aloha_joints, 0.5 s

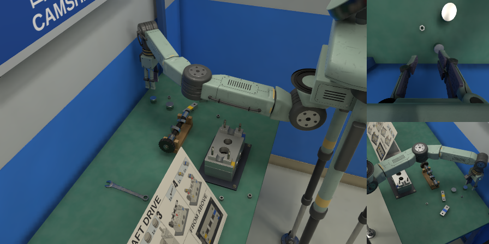R joints -13 97 89 56 85 95 136, 867 -177 90, 1 0 -100, 0 100 0, 47. Torso joints 619. Base. Camera 265 903 945, 29 -68 -67, -93 -37 -3
[-0.225, 1.693, 1.549, 0.982, 1.484, 1.652, 2.380, 0.39, 0.619, 0.000, 0.000, 0.000]

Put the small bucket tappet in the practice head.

[-0.233, 1.677, 1.557, 0.990, 1.488, 1.640, 2.381, 0.39, 0.619, 0.000, 0.000, 0.000]
